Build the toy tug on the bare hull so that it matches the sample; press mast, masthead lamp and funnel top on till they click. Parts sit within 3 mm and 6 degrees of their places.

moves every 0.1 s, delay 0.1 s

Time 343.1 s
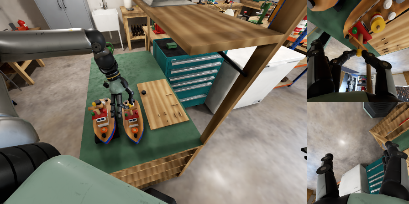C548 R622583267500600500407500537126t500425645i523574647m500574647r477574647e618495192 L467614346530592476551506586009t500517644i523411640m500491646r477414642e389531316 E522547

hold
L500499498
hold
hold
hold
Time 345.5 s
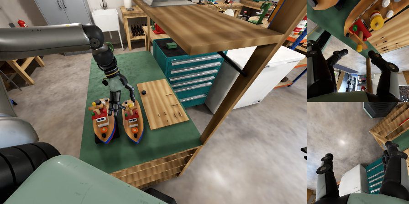C547 R622583267500600500407500537126t500425645i523574647m500574647r477574647e618495193 L466609347530593476551506586051t500536645i523403634m500467646r477400631e389530316 E522547

L509495538507510509500i500497498
L510510544509512511500i500497497e552481525
L509520544509512511500e553488523
L508524543510511510500
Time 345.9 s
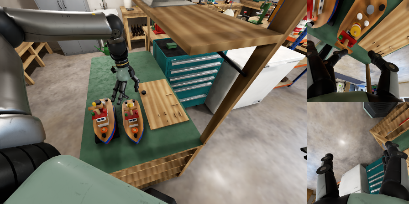C547 R622583267500600500407500537126t500425645i523574647m500574647r477574647e618495193 L470610367510598484565506576050t500535645i523399630m500467646r477400631e412520327 E522547

L506528543511511510500
L506529542511511509500
L507530542512511508500e539519516
L507531542512511508500e535527515
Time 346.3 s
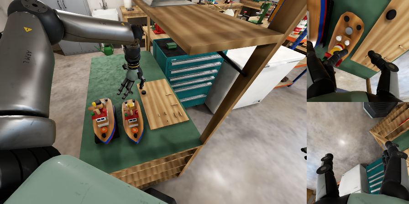C547 R621583267500600500407500537126t500425645i523574647m500574647r477574647e618495192 L473623387495600499576505565050t500535645i523397629m500467646r477400631e431525335 E522547

L506533540512511508500e532531513
L506534539512511507500e529535511
L505534539512511506500e526539509
L505534539512510505500e526537506
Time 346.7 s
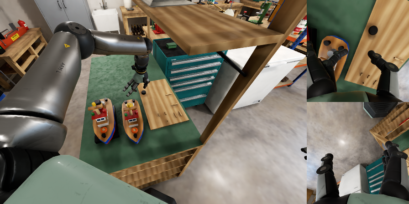C548 R621583267500600500407500537126t500425645i523574647m500574647r477574647e618495192 L475635403486598514584504553050t500535645i523397629m500467646r477400631e441535338 E522547

L504531534511509504500e521533503
L503527527510507504500e518530502
L501520518507505503500e514523501
L500513510505503501500
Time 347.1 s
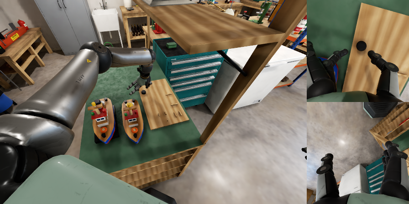C548 R621583267500600500407500537126t500425645i523574647m500574647r477574647e618495192 L477647417482594529590504543050t500535645i523397629m500467646r477400631e451549340 E522547

L499506504
hold
hold
hold
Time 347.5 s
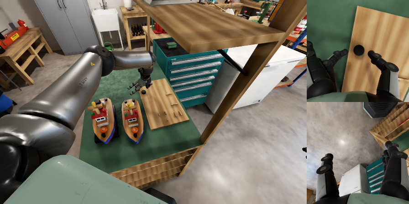C547 R621582267500600500407500537126t500425645i523574647m500574647r477574647e617495192 L477649420482593532591503542050t500535645i523397629m500467646r477400631e452551340 E522547

hold
hold
L498500499
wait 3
L499502499
L500506499
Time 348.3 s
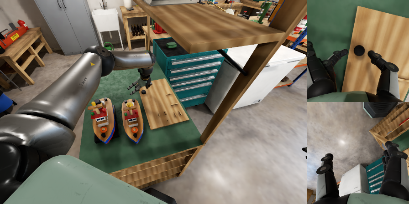C548 R621582267500600500407500537126t500425645i523574647m500574647r477574647e617495192 L477649420482593532591503542050t500535645i523397629m500467646r477400631e452551340 E522547

L501509499501500501500
L501511499
L501511499
L500510499
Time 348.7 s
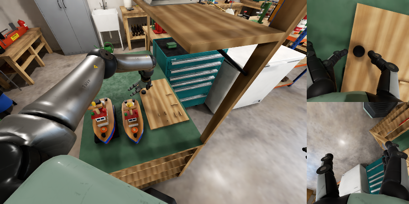C548 R621582267500600500407500537126t500425645i523574647m500574647r477574647e617495192 L477653420481593533591503542050t500535645i523397629m500467646r477400631e454554340 E522547

L499506499
L499504499
hold
hold
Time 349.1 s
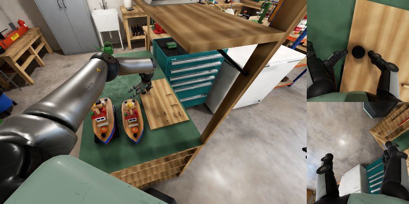C548 R621582267500600500407500537126t500425645i523574647m500574647r477574647e617495192 L477657420481592533591503542050t500535645i523397629m500467646r477400631e455557340 E522547

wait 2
Lt500499500m500502500r500497498
Lt500495500m500505500
L498500498
Lt500495500m500505500
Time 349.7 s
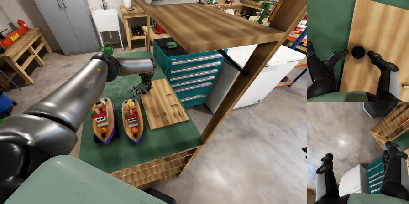C548 R621582267500600500407500537126t500425645i523574647m500574647r477574647e617495192 L477657420481592533591503542048t500534645i523397629m500469646r477399630e455557340 E522547

L499499499t500495500m500505500
Lt500495500m500505500
Lt500495500m500505500
Lt500495500m500505500
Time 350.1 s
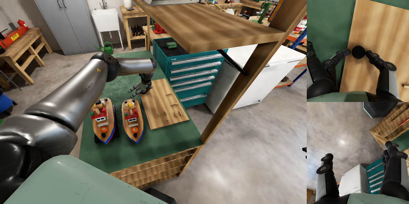C548 R621582267500600500407500537126t500425645i523574647m500574647r477574647e617495192 L477657420481592533591503542036t500529645i523397629m500475646r477397629e455557340 E522547

Lt500499500m500501500
Lt500492498i500503502m500512496r500503502
Lt500485495i500506505m500524491r500506505
Lt500479492i500506505m500531486r500506505
L499498498i500506505r500506505
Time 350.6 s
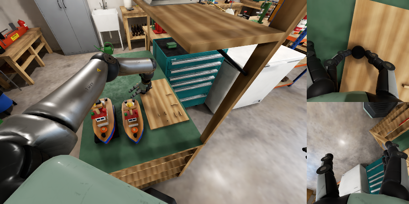C548 R621582267500600500407500537126t500425645i523574647m500574647r477574647e617495192 L477657420481592533591503542030t500526645i523401632m500478646r477401632e455557340 E522547

L498492497500501500500t500478492i500506505m500530486r500506505
L497484493500502500500i500507505r500507505
L494477482500504500500i500507504r500507504e470482503
L491472471500507500500i500507504r500507504e455477500
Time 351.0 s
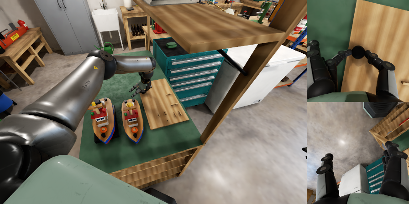C548 R621582267500600500407500537126t500425645i523574647m500574647r477574647e617495192 L477654419482592533591503540029t500525644i523407637m500479646r477407637e452554340 E522547

L489469465500510499500i500507504r500507504
L489470461499511500500i500507504r500507504
L489471460499510500500i500507504r500507504
L489471460499511500500i500506503r500506503
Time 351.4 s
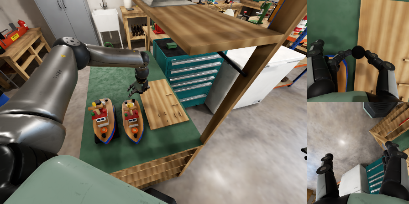C547 R621583267500600500407500537126t500425645i523574647m500574647r477574647e618495192 L473641402487592536597503526029t500525644i523417643m500479646r477417643e426541338 E522547

L489472460499511500500
L489472459499511500500
L488474458499511500500
L488475458499511500500e470484482
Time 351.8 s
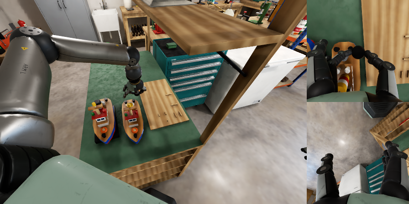C547 R621583267500600500407500537126t500425645i523574647m500574647r477574647e618495192 L470630387493593537599503511029t500525644i523421645m500479646r477421645e413536332 E522547

L488477458499511500500e472485481
L488479458499511501500e471492481
L490486463499510501500e476498484
L492494472499508500500e483501488
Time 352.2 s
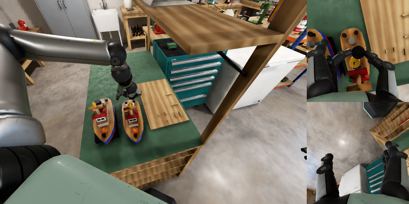C547 R622583267500600500407500537126t500425645i523574647m500574647r477574647e618495193 L465619367501593538600503492029t500525644i523421645m500479646r477421645e397531322 E522547

L495501483
L498505492499502500500
L499504497
hold
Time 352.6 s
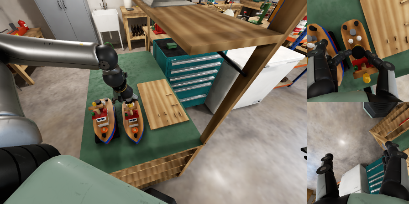C547 R622583267500600500407500537126t500425645i523574647m500574647r477574647e618495193 L463620360503593537599502486029t500525644i523421645m500479646r477421645e394532320 E522547

hold
hold
hold
hold
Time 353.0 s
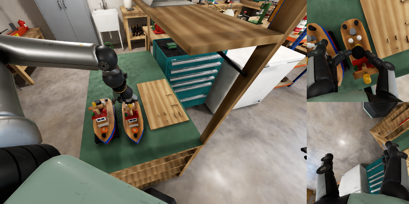C547 R622583267500600500407500537126t500425645i523574647m500574647r477574647e618495193 L463620360503593537599502486029t500525644i523421645m500479646r477421645e394532320 E522547

L501500500
hold
L500499499
hold
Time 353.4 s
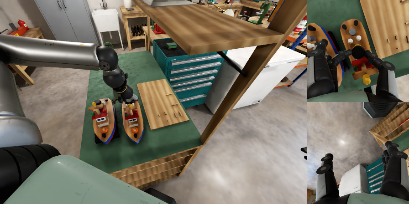C547 R622583267500600500407500537126t500425645i523574647m500574647r477574647e618495193 L463620360503593537599502486029t500525644i523421645m500479646r477421645e394532321 E522547

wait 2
L499502499501500501500
L499504500
L499505500
L499505499
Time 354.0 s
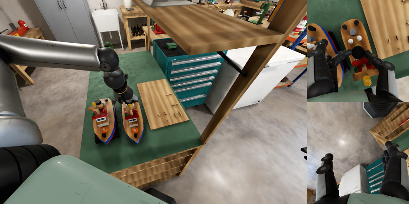C547 R622583267500600500407500537126t500425645i523574647m500574647r477574647e618495193 L463622361502593537599503486029t500525644i523421645m500479646r477421645e394532321 E522547

L499505499
L499505499
L500505499
L499505499
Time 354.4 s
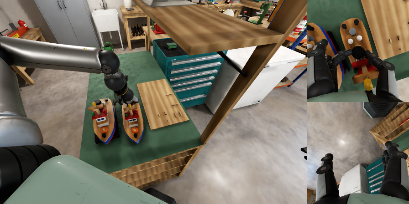C547 R622583267500600500407500537126t500425645i523574647m500574647r477574647e618495193 L463624361502593537599503486029t500525644i523421645m500479646r477421645e395533322 E522547

L499504499
L499502499
L499501499
hold
hold
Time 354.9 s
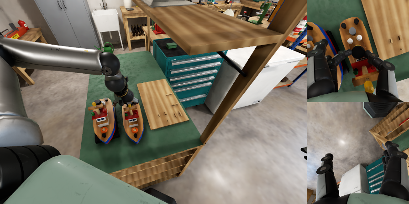C547 R622583267500600500407500537126t500425645i523574647m500574647r477574647e618495193 L463625361502593538599503486029t500525644i523421645m500479646r477421645e395534322 E522547

L499499499
hold
hold
L499500499
L499499499
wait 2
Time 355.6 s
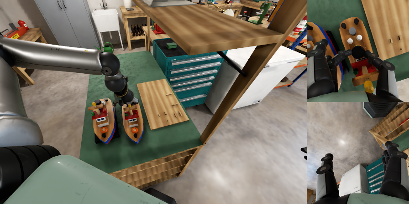C547 R622583267500600500407500537126t500425645i523574647m500574647r477574647e618495193 L463625361502593537599503486029t500525644i523421645m500479646r477421645e395534322 E522547

hold
Lt500485495m500522492
Lt500496499m500507498
Lt500501500m500499500
hold
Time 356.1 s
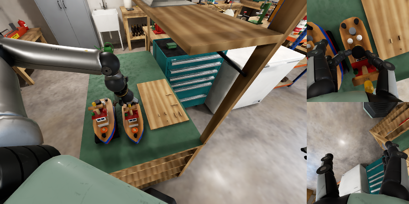C547 R622583267500600500407500537126t500425645i523574647m500574647r477574647e618495193 L463625361502593537599503486030t500526644i523421645m500478646r477421645e395534322 E522547

hold
Lt500501500m500499500
Lt500503500m500497500
Lt500504500m500496500
Lt500504500
Lt500502500i500492496m500497500r500492496
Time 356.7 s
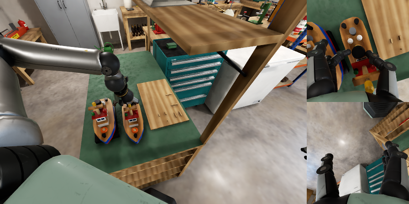C547 R622583267500600500407500537126t500425645i523574647m500574647r477574647e618495193 L463625361502593537599503486038t500530645i523421645m500474646r477421645e395534322 E522547

L500499499i500485491r500486492
L500497499i500484490m500498500r500484490
L500494499i500485490r500487491
L500492499i500489492r500489492
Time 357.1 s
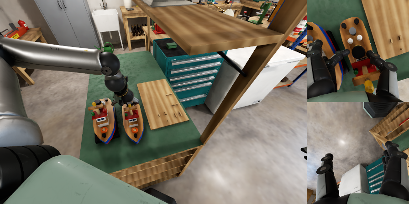C547 R622583267500600500407500537126t500425645i523574647m500574647r477574647e618495193 L463625361502593537599504486042t500531645i523410638m500471646r477410639e395534322 E522547

L499492499
L499493500i500497497r500495496
Li500498498
L500498499
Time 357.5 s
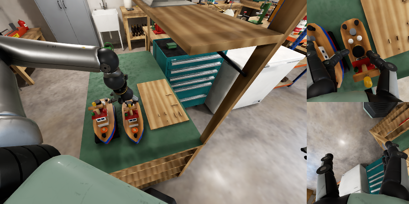C547 R622583267500600500407500537126t500425645i523574647m500574647r477574647e618495193 L463622361502593538599503486043t500531645i523399630m500471646r477399631e394533321 E522547

Lr500499499
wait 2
Lt500498500m500502500
Lt500495500m500505500
Lt500491500m500509500
Lt500489500m500511500
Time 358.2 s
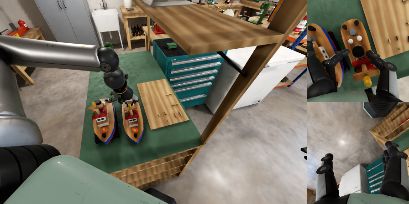C547 R622583267500600500407500537126t500425645i523574647m500574647r477574647e618495193 L463622361502593537599503486040t500530645i523398629m500472646r477398629e394533321 E522547

Lt500497499m500505499
Lt500487496i500504503m500520493r500504503
Lt500499500i500499500m500501500r500499500
Lt500497501m500500502r500499499
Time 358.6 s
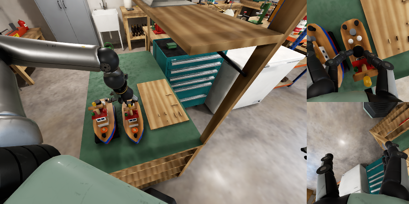C547 R622583267500600500407500537126t500425645i523574647m500574647r477574647e618495193 L463622361502593537599503486020t500521644i523399630m500484645r477398630e394533321 E522547

Lt500501501m500498502
L499501499t500489496i500504503m500518493r500503503
L499503499t500500501i500501500m500499501r500499500
L499505499t500498500m500501500
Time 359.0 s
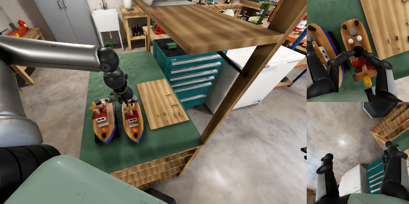C547 R622583267500600500407500537126t500425645i523574647m500574647r477574647e618495193 L463622361502593537599503486010t500517644i523398630m500489645r477398630e394533321 E522547

L498507499t500503502i500497498m500490504
L498508499t500502502i500499500m500490504
L498509499i500499500m500489504
L498509500t500503502m500487505r500498498
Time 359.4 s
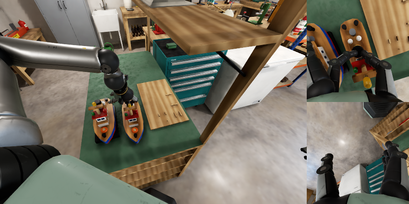C547 R622583267500600500407500537126t500425645i523574647m500574647r477574647e618495194 L463623361503592538599503486007t500516644i523397629m500492643r477399631e394534322 E522547

L497509500m500486506
L497509499t500504502m500485506
Lm500483507
Lt500505502m500482507
Lm500480508
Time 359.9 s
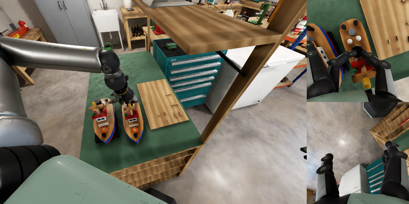C547 R622583268500600500407500537126t500425645i523574647m500574647r477574647e618495194 L464623362503592538599503486008t500517645i523398630m500491643r477399631e394534322 E522547

L498500500500500500500t500505501m500477507
L497502500t500508500m500472507
L495504500499500500500t500508499m500469504
L495504499t500508499m500467502
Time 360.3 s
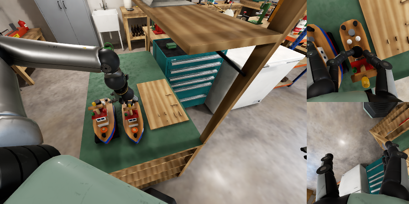C547 R622583267500600500407500537126t500425645i523574647m500574647r477574647e618495193 L464622361502592538599503486029t500524646i523398630m500478647r477399631e394533322 E522547

L496503500t500507499m500474500
L498498500m500503498
Lm500514498
Lm500514499
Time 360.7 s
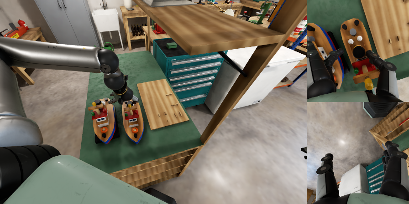C547 R622583267500600500407500537126t500425645i523574647m500574647r477574647e618495193 L463623361502593538599503486054t500530645i523398630m500459648r477399631e394534321 E522547

Lm500508499
L500499499
L500500499
L499503499m500501500
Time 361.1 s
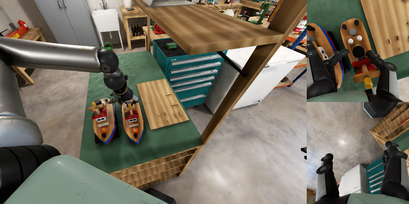C547 R622583267500600500407500537126t500425645i523574647m500574647r477574647e618495193 L463623361502593538599503486044t500531645i523398630m500470647r477399631e394534321 E522547

L498505499
L498506499
L498506499
L499505499
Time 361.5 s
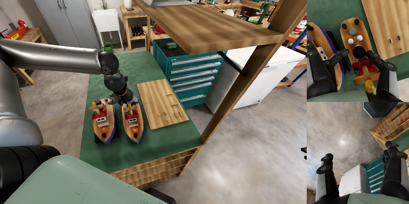C547 R622583267500600500407500537126t500425645i523574647m500574647r477574647e618495193 L463626361502593538599503486043t500531645i523398630m500470647r477399631e394535321 E522547

L499503499
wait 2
Lr500498498
Lm500504500
Lm500505500
